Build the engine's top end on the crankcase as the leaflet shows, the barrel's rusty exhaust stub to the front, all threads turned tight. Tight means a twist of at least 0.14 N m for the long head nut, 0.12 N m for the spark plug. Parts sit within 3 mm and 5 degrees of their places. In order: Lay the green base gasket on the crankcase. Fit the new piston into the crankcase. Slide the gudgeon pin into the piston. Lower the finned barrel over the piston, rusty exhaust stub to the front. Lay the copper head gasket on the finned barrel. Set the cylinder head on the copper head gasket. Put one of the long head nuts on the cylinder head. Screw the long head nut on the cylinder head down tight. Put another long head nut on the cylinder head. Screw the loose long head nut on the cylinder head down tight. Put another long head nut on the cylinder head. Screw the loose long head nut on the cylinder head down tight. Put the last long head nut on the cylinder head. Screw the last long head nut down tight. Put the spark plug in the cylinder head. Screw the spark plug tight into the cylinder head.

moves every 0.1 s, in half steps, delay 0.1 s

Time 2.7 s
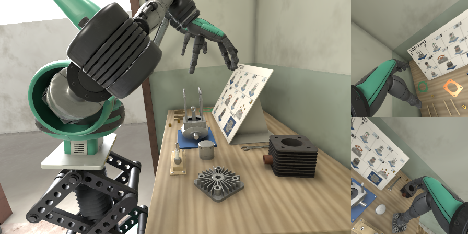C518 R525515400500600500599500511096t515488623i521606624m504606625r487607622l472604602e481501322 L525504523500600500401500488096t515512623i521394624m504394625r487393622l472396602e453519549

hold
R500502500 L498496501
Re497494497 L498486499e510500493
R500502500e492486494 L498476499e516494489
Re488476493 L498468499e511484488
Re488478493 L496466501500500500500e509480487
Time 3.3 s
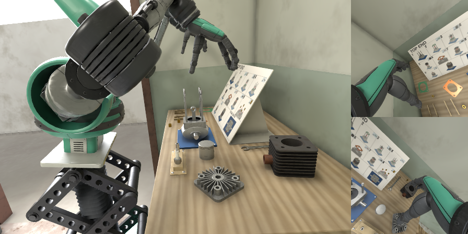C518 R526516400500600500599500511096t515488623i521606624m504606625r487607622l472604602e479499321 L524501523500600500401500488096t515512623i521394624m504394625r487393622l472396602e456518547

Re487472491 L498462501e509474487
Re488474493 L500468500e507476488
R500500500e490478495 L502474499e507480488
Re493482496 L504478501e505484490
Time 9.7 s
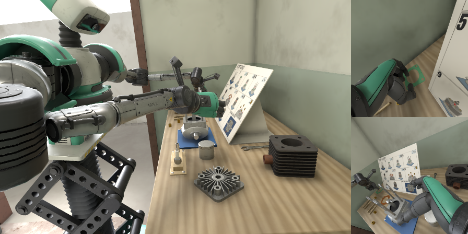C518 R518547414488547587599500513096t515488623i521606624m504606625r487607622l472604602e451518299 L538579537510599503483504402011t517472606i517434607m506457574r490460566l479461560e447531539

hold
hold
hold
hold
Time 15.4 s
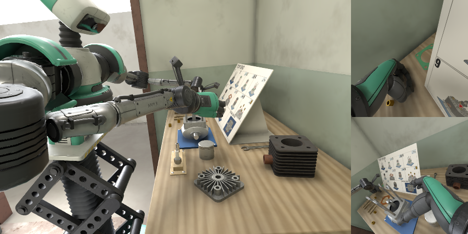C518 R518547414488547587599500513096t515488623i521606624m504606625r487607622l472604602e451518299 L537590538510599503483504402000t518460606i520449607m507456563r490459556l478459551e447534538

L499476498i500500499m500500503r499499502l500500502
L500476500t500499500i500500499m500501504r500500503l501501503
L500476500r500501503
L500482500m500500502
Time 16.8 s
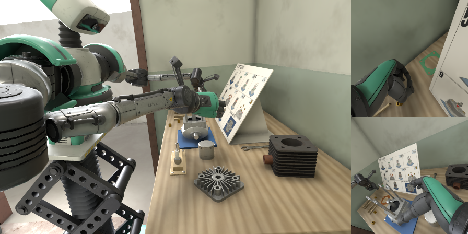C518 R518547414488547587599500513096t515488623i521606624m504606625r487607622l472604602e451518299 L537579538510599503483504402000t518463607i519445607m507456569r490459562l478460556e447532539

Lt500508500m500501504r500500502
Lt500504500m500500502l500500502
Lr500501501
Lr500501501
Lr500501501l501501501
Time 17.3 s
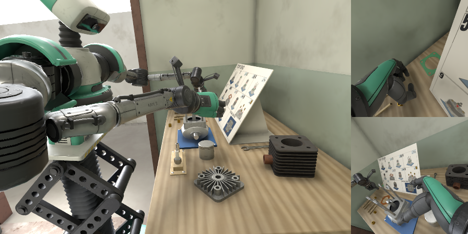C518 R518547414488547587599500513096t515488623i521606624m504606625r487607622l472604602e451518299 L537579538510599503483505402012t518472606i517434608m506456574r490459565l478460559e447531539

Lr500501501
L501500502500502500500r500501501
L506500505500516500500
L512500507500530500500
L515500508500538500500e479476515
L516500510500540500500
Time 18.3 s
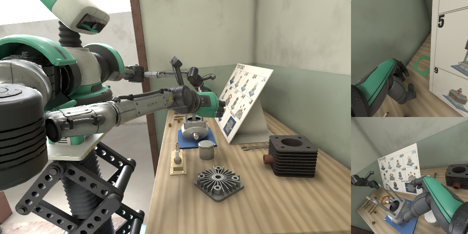C518 R518547414488547587599500513096t515488623i521606624m504606625r487607622l472604602e451518299 L543579541509600499444504418012t518472606i517434608m506456574r490460566l479461559e441525543

L516500510499538498500
L516500510499538498500
L517500507500538500500
L517500507500538500500
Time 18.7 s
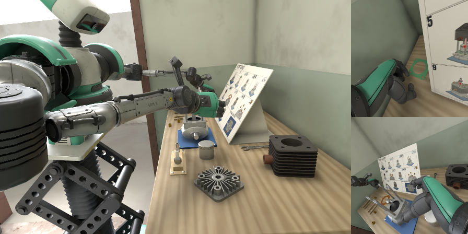C518 R518547414488547587599500513096t515488623i521606624m504606625r487607622l472604602e451518299 L546579543509600497423505436012t518472606i517434608m506456574r490460566l479461559e439523544

L517500507500538500500
L517500509500538500500
L517500509500540500500
L517500509502540499500
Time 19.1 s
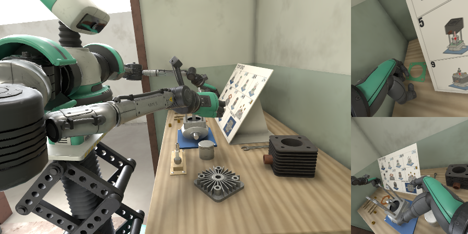C518 R518547414488547587599500513096t515488623i521606624m504606625r487607622l472604602e451518299 L549579544507600494410504457012t518472606i517434608m506456574r490460566l479461559e439524544

L517500509502538499500
L515500508500536500500
L510500505500524500500
hold
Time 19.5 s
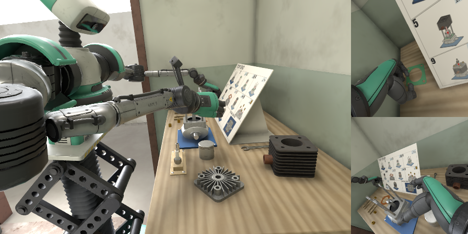C518 R518547414488547587599500513096t515488623i521606624m504606625r487607622l472604602e451518299 L553580546505600493402504483012t518472606i517434608m506456574r490460566l479461559e442526542

hold
hold
hold
L500526500
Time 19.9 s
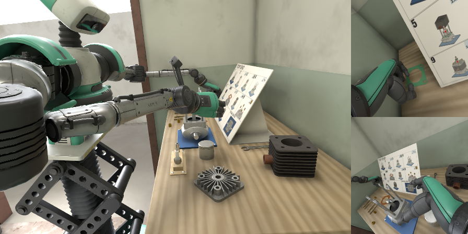C518 R518547414488547587599500513096t515488623i521606624m504606625r487607622l472604602e451518299 L553580546505600493401504487012t518472606i517434608m506456574r490460566l479461559e443526542

L500550500
L502552499
L501536502
L500528500
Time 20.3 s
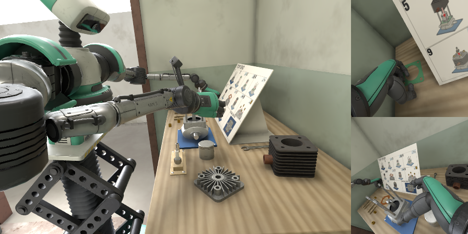C518 R518547414488547587599500513096t515488623i521606624m504606625r487607622l472604602e451518299 L554589546505600493401504487012t518472606i517434608m506456574r490460566l479461559e444530541

L499524498
L499514498
L498510501
L500510500
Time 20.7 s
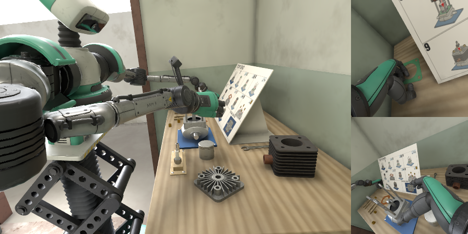C518 R517547413488547587599500513096t515488623i521606624m504606625r487607622l472604602e451518299 L553591546505600493401504487011t518471605i517434608m506456574r490460566l479461559e444531540

hold
Lt500499501i500503500
Lt500496501i501505500
hold
Li500505500
Li500505500
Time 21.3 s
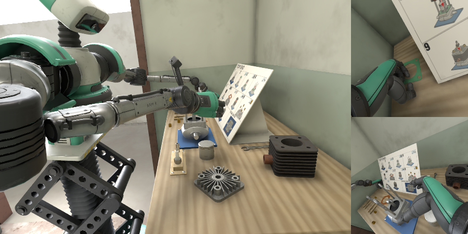C518 R517547414488547587599500513096t515488623i521606624m504606625r487607622l472604602e451518299 L553591546505600493401504487006t517469605i518439608m506456574r490460566l479461559e444531540

Lt500498501i500505500
Lt500497501i500505500
Lt500497501i500505500
Lt501500500i500501499
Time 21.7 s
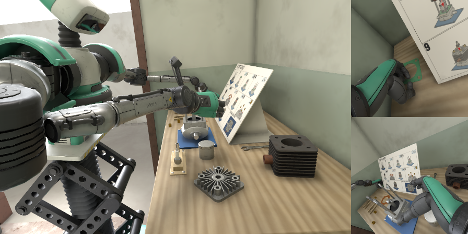C518 R517547414488547587599500513096t515488623i521606624m504606625r487607622l472604602e451518299 L554591546505600493401505487002t517467605i518443608m506456574r490460566l479461559e444531540

Lt501497499i501503498m500500498r500499498l500500499
Lm500500497r500500497l500500498
Lm500500497r500500497l500500497
Lt500499500m500500497r500500498
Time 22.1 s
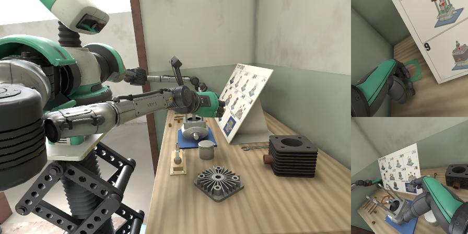C518 R517547414488547587599500513096t515488623i521606624m504606625r487607622l472604602e451518299 L554591546506600493401505487001t518466605i519443608m506456571r490460563l479461557e444531540

Lt500498500i501505498r500499498l500499498
Lt500497499i501505498m500500498
hold
L500502500t500496498i501507497m500500498r500499498l500500498
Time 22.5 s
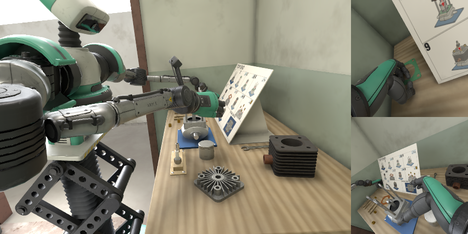C518 R517547414488547587599500513096t515488623i521606624m504606625r487607622l472604602e451518299 L554591546506600493401505487001t518465605i519443608m506456569r490459561l478460555e444531540

L500494500
L500488500t500494498i501508496m500500497r499499498l500499498
L500480500t500493497i501509495r499499498
L498476501t500492497i501510495m500499498r500499498l500499498
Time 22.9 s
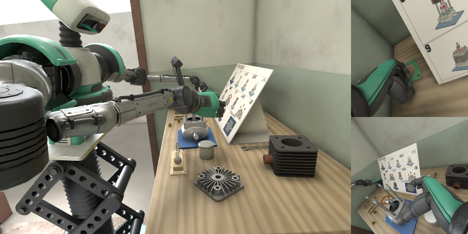C518 R518547414488547587599500513096t515488623i521606624m504606625r487607622l472604602e451518299 L554589546505600493401504487000t518466606i520444608m506456566r490458559l478459553e444530540

L498474501t500491496i501510494m500499498r500499498
L499474498
L500474500
L500482500t500492496i500509494m500500499r500500499l501500499
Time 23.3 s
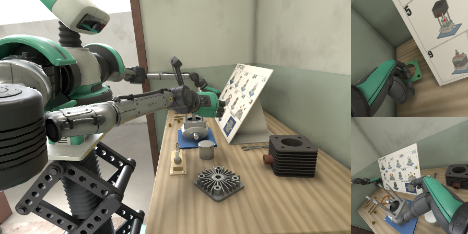C518 R518547414488547587599500513096t515488623i521606624m504606625r487607622l472604602e451518299 L553584546505600493401504487001t518466606i520444609m506455564r490457557l478458552e443528541

Lt500495498i499506496m500500498
Lt500496498i500505497m500500499
hold
hold
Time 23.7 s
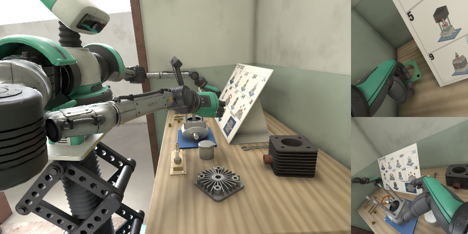C518 R518547414488547587599500513096t515488623i521606624m504606625r487607622l472604602e451518299 L553583546505600493401504487001t517466607i519444609m506455563r490457556l479459551e443528541

L485484498t501495497i501506496
L470464497
L465450494500504500500t501494497
L467444489500508500500t501493497i502507496
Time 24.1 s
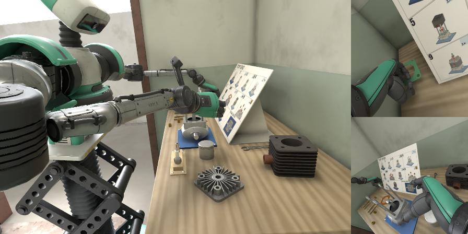C518 R518547414488547587599500513096t515488623i521606624m504606625r487607622l472604602e451518299 L550578546505600493401504487001t518466606i518444609m506455563r490457556l479459551e440525543

L475426480500516500500i502508495
L483408472500524500500t501492496i502509495
L488396466498530501500t501491495i501510494
L487390464498532501500
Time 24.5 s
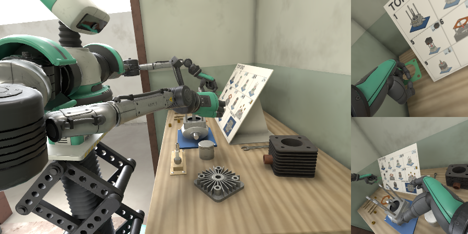C518 R518547414488547587599500513096t515488623i521606624m504606625r487607622l472604602e451518299 L545559540504600492400505503001t518466606i520444609m506455563r490457556l479459551e435516546

L487388464500532500500
L487388464500532500500e522494496
L488388466498532501500
L488388466498532501500
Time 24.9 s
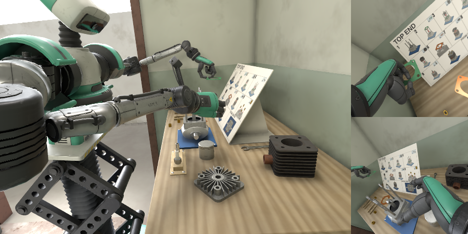C518 R518547414488547587599500513096t515488623i521606624m504606625r487607622l472604602e451518299 L542536533503600491404505526001t518466606i518444609m506455563r490457556l479459551e439515545

L487390464500532500500
L487390464500532500500
L487390464500532500500
L487392462500532500500
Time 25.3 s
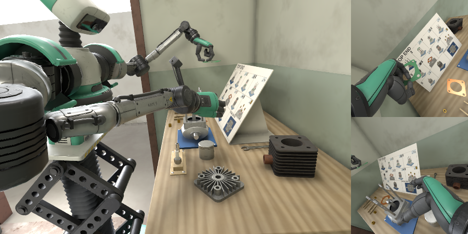C518 R518547414488547587599500513096t515488623i521606624m504606625r487607622l472604602e451518299 L539513525501600491412505548001t518466606i518444609m506455563r490457556l479459551e452514540

L482404453500534500500
L478420440500536500500
L473458424500538500500
L470498413501538502500e510504493
